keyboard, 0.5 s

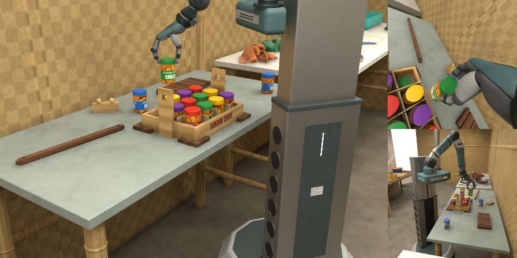R -96 351 1553, 0 100 0, -99 0 11, 47, tips 15 15 124, 21 77 125, 4 78 125. Base. Camera 572, 0 37 93, 100 1 0

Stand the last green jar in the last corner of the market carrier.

> a18 f27 s92 q12 x15
